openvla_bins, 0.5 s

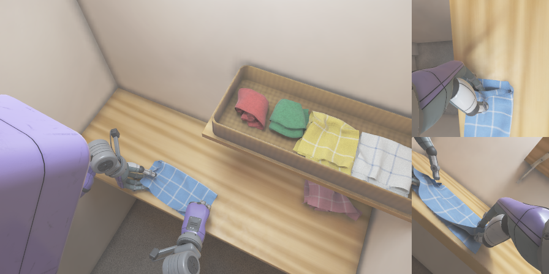R -25 230 935, 14 12 98, 20 -98 9, 0, tips 15 42 124, 21 56 125, 3 51 125, -13 48 122. L -181 127 988, 80 22 55, 59 -45 -67, 19, tips 15 -30 124, 21 -64 125, 4 -64 125, -13 -65 122. Base. Camera 1748, -5 -49 -87

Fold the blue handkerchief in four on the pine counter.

127 129 127 120 126 130 0 127 114 132 128 135 130 128 137 130 128 135 128 115 129 126 128 128 128 81 128 131 128 128 125 128 128 125 128 128 125 128 128 128 128
